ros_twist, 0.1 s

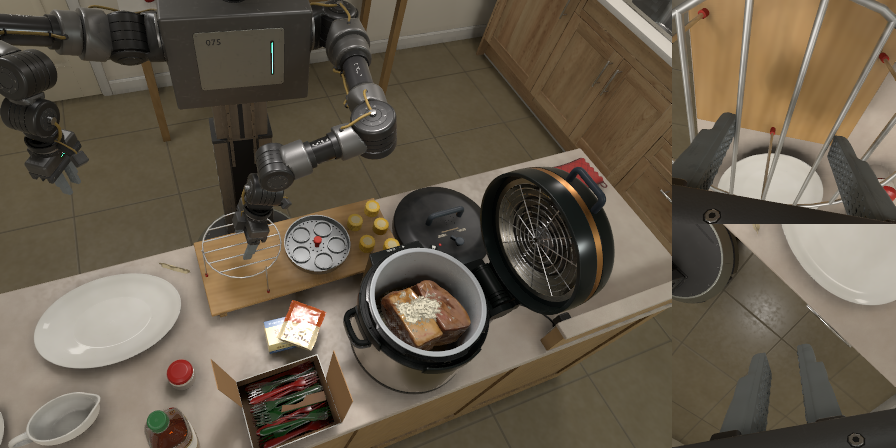R 369 -423 351, 0 0 -100, 89 -46 0, 22. L 482 -62 175, 3 -29 -96, 99 11 0, 73. Base. Camera 1152 -90 1245, -52 21 -82, 24 97 10

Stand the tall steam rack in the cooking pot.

right_twist: {linear: {x: 0.000, y: 0.000, z: 0.000}, angular: {x: 0.00, y: 0.00, z: 0.00}}
right_gripper: {position: 0.022}
left_twist: {linear: {x: -0.002, y: -0.003, z: -0.005}, angular: {x: 0.00, y: 0.00, z: 0.00}}
left_gripper: {position: 0.062}
cmd_vel: {linear: {x: 0.000, y: 0.000}, angular: {z: 0.00}}
